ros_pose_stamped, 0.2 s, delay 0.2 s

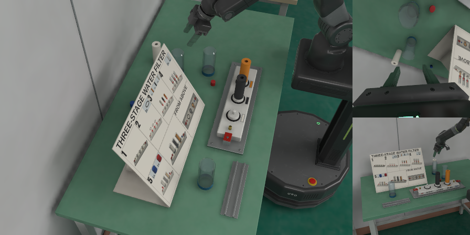R 613 185 232, 45 9 -89, -46 87 -15, 60. Base. Camera 304 1333 1248, 19 -58 -79, -96 -29 -1
pose: {position: {x: 0.6135, y: 0.1854, z: 0.2321}, orientation: {x: -0.250, y: 0.939, z: -0.017, w: 0.235}}
gripper: {position: 0.0602}
base: {forward: 0.0000, left: 0.0000, turn_left: 0.000}

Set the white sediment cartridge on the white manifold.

pose: {position: {x: 0.7025, y: 0.1509, z: 0.2002}, orientation: {x: -0.090, y: 0.979, z: 0.016, w: 0.183}}
base: {forward: 0.0001, left: 0.0000, turn_left: 0.000}
